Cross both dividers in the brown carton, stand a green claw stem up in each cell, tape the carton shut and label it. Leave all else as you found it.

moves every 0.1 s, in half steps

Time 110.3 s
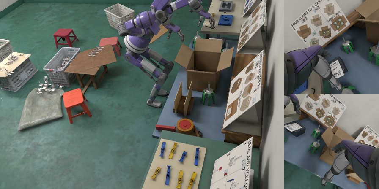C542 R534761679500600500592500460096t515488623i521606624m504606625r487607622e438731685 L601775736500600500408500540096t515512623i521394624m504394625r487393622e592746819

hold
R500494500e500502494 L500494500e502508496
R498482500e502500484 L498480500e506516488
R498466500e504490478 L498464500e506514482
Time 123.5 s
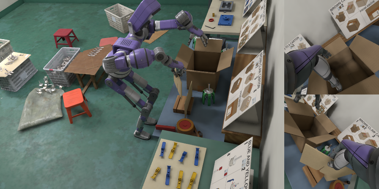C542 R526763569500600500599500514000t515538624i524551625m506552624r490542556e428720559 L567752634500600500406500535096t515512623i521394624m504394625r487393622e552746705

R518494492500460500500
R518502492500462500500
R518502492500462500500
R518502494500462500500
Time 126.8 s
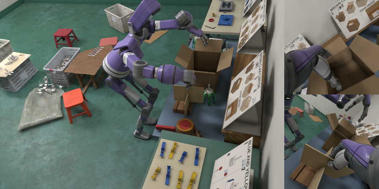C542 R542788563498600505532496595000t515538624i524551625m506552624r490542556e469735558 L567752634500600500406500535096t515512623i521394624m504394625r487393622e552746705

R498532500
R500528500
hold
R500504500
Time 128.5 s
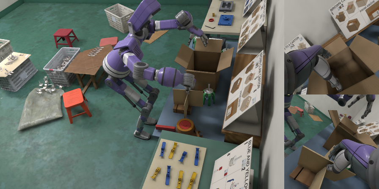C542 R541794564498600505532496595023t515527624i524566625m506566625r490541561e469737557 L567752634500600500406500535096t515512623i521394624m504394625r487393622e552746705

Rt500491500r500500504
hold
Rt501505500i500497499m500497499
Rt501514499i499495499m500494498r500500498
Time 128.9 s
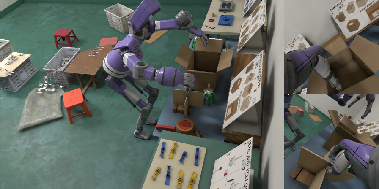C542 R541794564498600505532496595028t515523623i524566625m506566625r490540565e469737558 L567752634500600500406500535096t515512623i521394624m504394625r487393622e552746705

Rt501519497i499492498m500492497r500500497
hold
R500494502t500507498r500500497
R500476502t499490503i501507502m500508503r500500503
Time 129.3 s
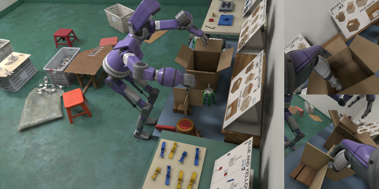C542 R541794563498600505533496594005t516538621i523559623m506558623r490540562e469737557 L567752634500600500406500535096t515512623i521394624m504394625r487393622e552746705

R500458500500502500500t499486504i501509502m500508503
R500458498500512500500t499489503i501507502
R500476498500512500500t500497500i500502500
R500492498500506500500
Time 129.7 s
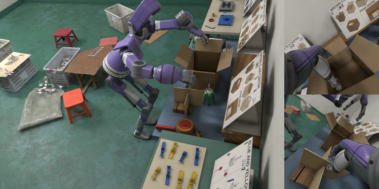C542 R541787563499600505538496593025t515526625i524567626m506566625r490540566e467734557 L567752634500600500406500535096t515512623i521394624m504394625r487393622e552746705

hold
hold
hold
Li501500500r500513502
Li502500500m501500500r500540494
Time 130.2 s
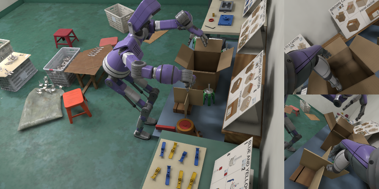C542 R541787563499600505538496592024t515527624i524566625m506566625r490540566e467734557 L567752634500600500406500535096t515512623i521394624m504394625r488396622e552746705

Li502500500m502500500r502561468
Lr503552450
Lr503525453
Li501500500
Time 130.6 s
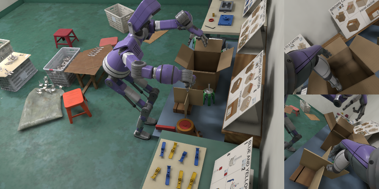C542 R541787563499600505538496592024t515527624i524566625m506566625r490540566e467734557 L567752634500600500406500535096t515512623i523394624m506394625r490460577e552746705

hold
Lt500499500i500503501m500501500r500500497
R500484500 L502502516500498500500t500494501i500510501m500507500r500500498
R500462500500502500500 L506504540500494500500t500489501i500515501m500512500e506496540
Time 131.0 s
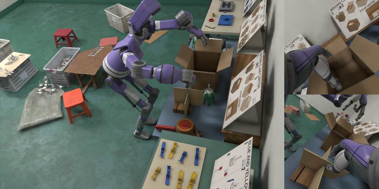C542 R541787563499600505538496592024t515527624i524566625m506566625r490540566e467734557 L567752635500600500406500535096t515511623i524396625m506394625r490460567e552747706

R500454500500512500500 L511506572500492498500t500485501i500512500m500512500e509490580
R498462498500526500500 L515508596500488496500t500487500i500511500m500512500e505474608
R496476494498536502500 L515512606500486498500t500488500i500511500m500512500e497474624
R498478492498540500500 L517510612500486498500t500487500i500512500m500512500e485464630
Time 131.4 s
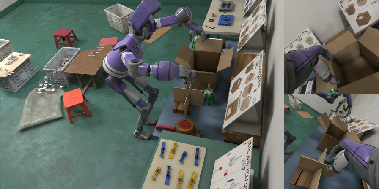C542 R541778562499600504553497585024t515527624i524566625m506566625r490540566e462730557 L570754653503600500404503527066t515494624i524415626m506412625r490460566e553742726

R496488494498538500500 L517514610500486500500t500487500i500511500m500512500
R498486494500538500500 L517510614500486498500t500495500i500505500m500510500
R498488492500538500500 L515514612500486498500t500497500i500503500m500505500
R498486492498540500500 L517512610500486498500t500498500i500501500m500503500
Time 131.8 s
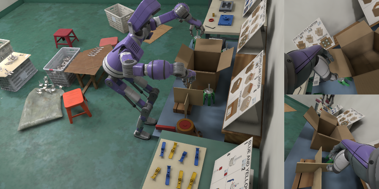C542 R541776561500600504572497570024t515527624i524566625m506566625r490540566e454729555 L573756674504600499402504518045t515484624i524424626m506424625r490460566e548743749

R496486494498540500500e478494496 L517512610500486498500t500501500e435468613
R498486494498540500500e468492500 L517512614502486498500t500492499i500505499m500505499r500500499
R496486494498538500500 L517508614500486498500t500498500i500501500m501501500r500501500
R498486494498538500500 L519512612500486498500i500499500m501499500
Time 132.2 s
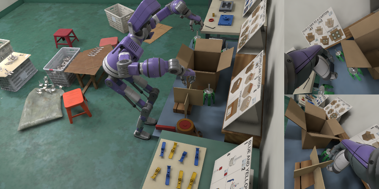C542 R540773560501600503588498547024t515527624i524566625m506566625r490540566e447727555 L576759697506600500401506508038t515480624i524427625m506427625r490460566e534741771

R498488494500538500500 L519512610500486498500i500498500m500498500r500500501
R498486492500540500500 L517512610500486498500i500499500m500499500
R496486492498540500500 L515512610500486496500
R498486494498540502500 L517512612500486496500
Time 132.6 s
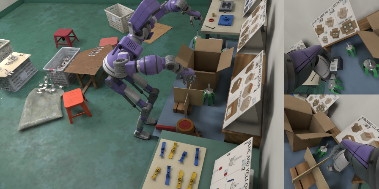C542 R540770558501600502599499516024t515527624i524566625m506566625r490540566e442724556 L580762724508600500400508497040t515481624i524426625m506426625r490460567e519746784

R498486494498538502500 L517512610500486496500
R498486494498538500500 L517512610500486498500
R498486494500540500500 L513510592500488498500
R498486494500540500500 L509506570500490498500
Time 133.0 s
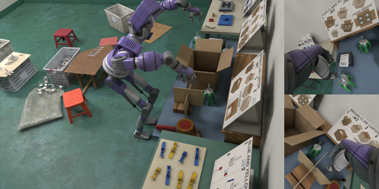C542 R539767557501600501599499488024t515527624i524566625m506566625r490540566e440720557 L584764746510600501401510488040t515481624i524426625m506426625r490460567e506747792

R498488492498536500500 L508504538
R498490494498532500500 L504502514
R500492496500522502500
R500496498500510502500
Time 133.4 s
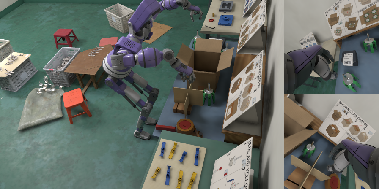C542 R539764555501600500594499467024t515527624i524566625m506566625r490540566e440716560 L585764751510599501402510486040t515481624i524426625m506426625r490460567e503748793

hold
hold
hold
R500500500
R496498496500502500500
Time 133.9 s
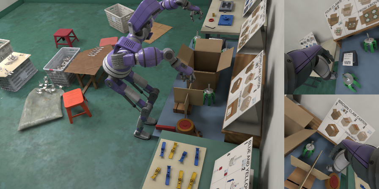C542 R539764555500600500594500466024t515527624i524566625m506566625r490540566e440715560 L585764751510599501402510486040t515481624i524426625m506426625r490460567e503748793

R490496488500504498500
R482494478498506498500
R476492470498508498500
R470492466500510498500e472508498
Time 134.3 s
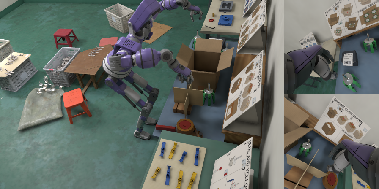C542 R536763551501600499592498462024t515527624i524566625m506566625r490540566e437717559 L585764750510599501402510486040t515481624i524426625m506426625r490460567e503748793

R464492460500512498500e466506500
R460492456500514498500e464508500
R456496456500514498500e462514500
R452498456502514498500e460524498
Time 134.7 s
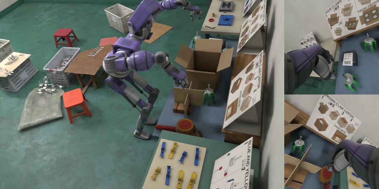C542 R526762541504600499588496452024t515527624i524566625m506566625r490540566e429720559 L585765750510599501402510486040t515481624i524426625m506426625r490460567e503747793

R450502455504516498500e458530498
R452506460504514498500e462530498
R454514464506514496500e464540496
R460518472508512496500e468542496
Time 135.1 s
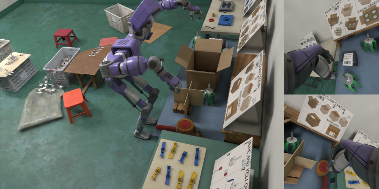C542 R517764533507600503582496443024t515527624i524566625m506566625r490540566e421727558 L585764750510599501402510486040t515481624i524426625m506426625r490460567e503747793

R468524478510510498500e478546494
R476528486510506498500e482548494
R486530494510504498500e494550492
R496530502508502498500e498552492
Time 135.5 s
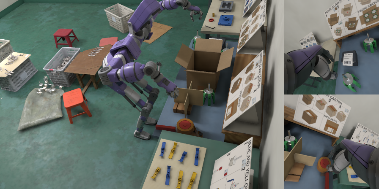C542 R512769531509599510580499440024t515527624i524566625m506566625r490540566e417737556 L585765750510599501402510486040t515481624i524426625m506426625r490460567e503747793

R506530510508498500500e508552490
R518526518508494500500e520548486
R528520524508492500500
R536514530506490500500e536540488 Le500502500
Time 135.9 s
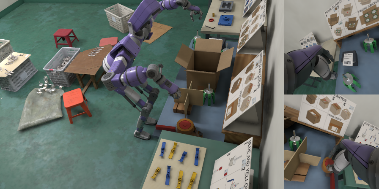C542 R517774535509598516582502443024t515527624i524566625m506566625r490540566e421748554 L585764750510599501402510486040t515481624i524426625m506426625r490460567e503747793

R540510534502488500500e540530490 Le500504500
R544500536498488500500e542518490 Le500504500
R544496538496486502500e546514490
R544488538494486502500e548504491
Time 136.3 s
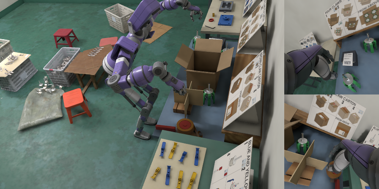C542 R525774543506599516587502451024t515527624i524566625m506566625r490540566e429752552 L585765750510599501402510486040t515481624i524426625m506426625r490460567e503748793

R542486538494486502500e546500492 Le500496500
R538480534492488502500e544492494
R536480532490488502500e542488494 Le496494500
R532478530490490502500e540490498
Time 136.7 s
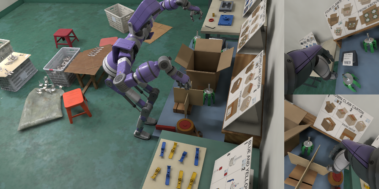C542 R533770550503599510591501459024t515527624i524566625m506566625r490540566e439751551 L585764750510599501402510486040t515481624i524426625m506426625r490460567e503749793

R528476528490490502500e534480498
R522480522490492502500e526480500
R516478518490494502500e522482500
R514482514492494502500
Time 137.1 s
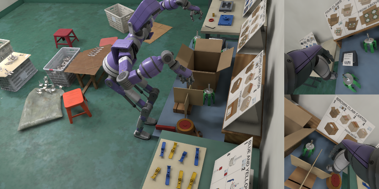C542 R537766554501600503593500464024t515527624i524566625m506566625r490540566e445748551 L585764750510599501402510486040t515481624i524426625m506426625r490460567e503748793

R510488510494496502500
R508490508496498500500
hold
R502498502498500500500
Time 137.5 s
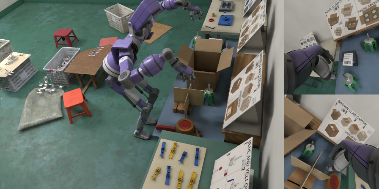C542 R539764555501600500594499465024t515527624i524566625m506566625r490540566e448747552 L585764750510599501402510486040t515481624i524426625m506426625r490460567e503748793

hold
hold
hold
R500522500
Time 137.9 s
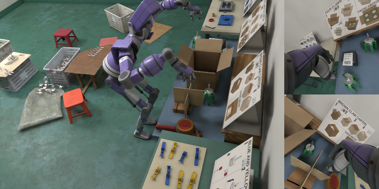C542 R539765556501600499594499465024t515527624i524566625m506566625r490540566e448747552 L585764750510599501402510486040t515481624i524426625m506426625r490460567e503748793

R498546500
R498574500e474512498
R500586500502498500500
R500578500
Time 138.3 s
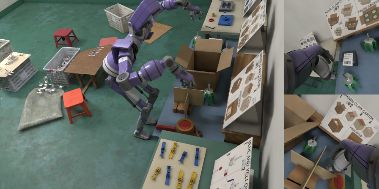C542 R539780556500600500594500466024t515527624i524566625m506566625r490540566e444749551 L585764750510599501402510486040t515481624i524426625m506426625r490460567e503748793

R498556500
R498530500
hold
hold
hold
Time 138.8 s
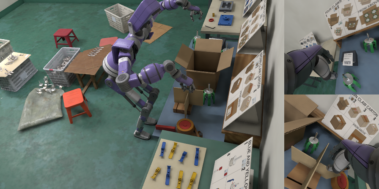C542 R538785556501600500594500466024t515527624i524566625m506566625r490540566e442751551 L585764750510599501402510486040t515481624i524426625m506426625r490460567e503748793

R498516500t500502500m500499499
R496532498500500502500t501507499i499497500m500496499r500500499
R496544498t500502500i500499500m500499500r500500501
R498544498t500507498i500496499m500496499r500500499
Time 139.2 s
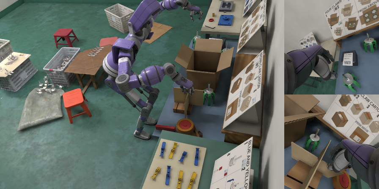C542 R538792555500600500594500466018t515531624i523565625m506564625r490540566e441753551 L585764750510599501402510486040t515481624i524426625m506426625r490460567e503748793

R498544500500502500500t499497501i501500500m500501501r500500501
R498540500
R500538502
R500530500i500501500m500501500
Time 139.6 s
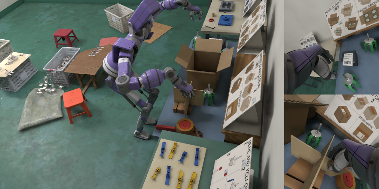C542 R538800555500600500594500465020t514529624i524564625m506564626r490540566e440755551 L585764750510599501402510486040t515481624i524426625m506426625r490460567e503748793

R500518500
hold
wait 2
Rt501506500i500496500m500495500
hold
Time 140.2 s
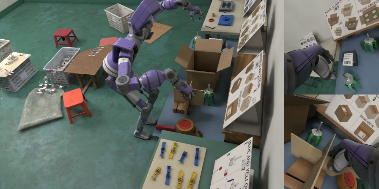C542 R538802555500600500594500465021t514529624i524565625m506565625r490540566e440755552 L585764750510599501402510486040t515481624i524426625m506426625r490460567e503748793

Ri500496500m500495500
Rt500505500i500496500m500495500
Rt500505500i500496500m500495500
Ri500496500m500495500
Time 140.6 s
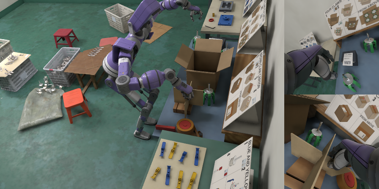C542 R538802555500600500594500465006t515537625i524559625m506557626r490540566e440755551 L585764750510599501402510486040t515481624i524426625m506426625r490460567e503748793

Rt500505500i500496500m500494500
Rt500505500i500496500
Rt500500499i500495500m500500499
Rt500500499i499495500
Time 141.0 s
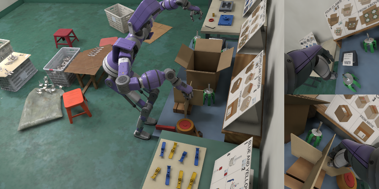C542 R538802555500600500594500465001t515538625i524554625m507554626r490540566e440755551 L585764750510599501402510486040t515481624i524426625m506426625r490460567e503748793

Rt500507498i499499499m499495498
Rt501515496i498497498m499492497r500500497
Rt502521493i498495497m499490496
Rt502520492i498493497m499490495r500500497
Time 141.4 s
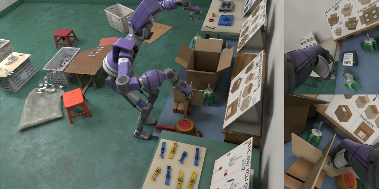C542 R538802555500600500594500465000t515540625i523554625m506553626r490540564e440755552 L585764750510599501402510486040t515481624i524426625m506426625r490460567e503748793

Rt502519493m499489495r500500497
Rr500500497
Rr500500497
hold
Rr500501497
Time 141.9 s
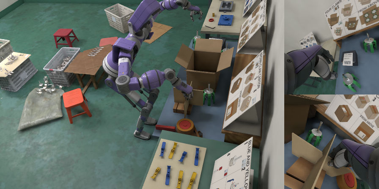C542 R538802555500600500594500465000t515540625i523554625m505553626r490540560e440755552 L585764750510599501402510486040t515481624i524426625m506426625r490460567e503748793

R500490500
R500470500
R498450496500498500500m500489494r500501498
R496440488500494500500
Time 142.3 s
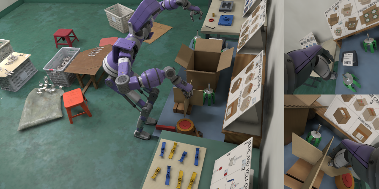C542 R537796555500600500594500466000t515540625i523554625m505553626r490542557e440754551 L585764750510599501402510486040t515481624i524426625m506426625r490460567e503748793

R490430472500488500500
R484416456500482500500
R483402450500478500500
R484396456500476500500e510472498
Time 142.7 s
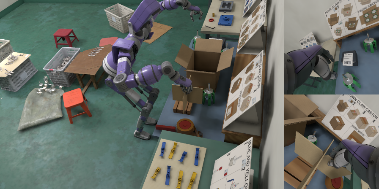C542 R535782549500600500597500475000t515540625i523554625m506553625r490542556e439751551 L585764750510599501402510486040t515481624i524426625m506426625r490460567e503748793

R490390472500474500500t501518493r499501499
R496386488500476500500
R500384498500478500500
R502384500498482502500
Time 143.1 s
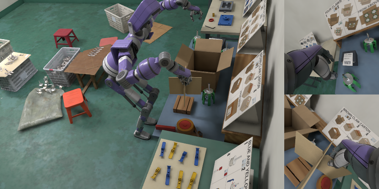C542 R533756544500600500600500494000t515540625i523555625m506553625r489543555e446744552 L585764750510599501402510486040t515481624i524426625m506426625r490460567e503748793

R510396512498488502500
R522412536e550454515
R535442562500500500500
R549472585
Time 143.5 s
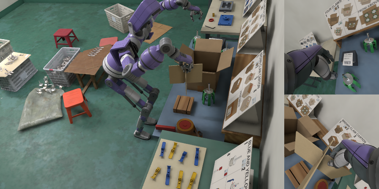C542 R537737550500600500600500500000t515540625i523555625m506553625r489543555e457736554 L585765750510599501402510486040t515481624i524426625m506426625r490460567e503748793

R559494597
R561502601t500518493m499489494
R559500601
R559500601e554484525
